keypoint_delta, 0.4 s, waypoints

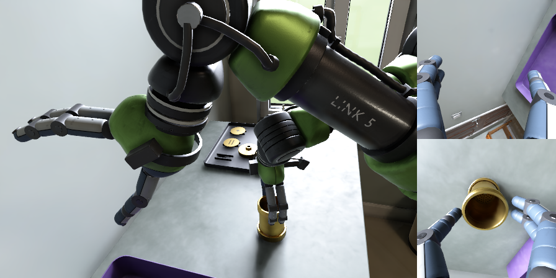R 93 503 500, 1 100 -5, 8 -5 -100, 76, tips 0 -47 146, 12 46 147, -12 46 147. L -171 188 261, -88 46 15, 45 89 -8, 126, tips 0 75 145, 12 -74 147, -12 -74 147. Base. Camera 598, -6 51 86, 99 12 0

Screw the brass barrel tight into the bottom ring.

R497500497425499452593499564t500500500m500501500 L500500500500500500500500500 B500500500
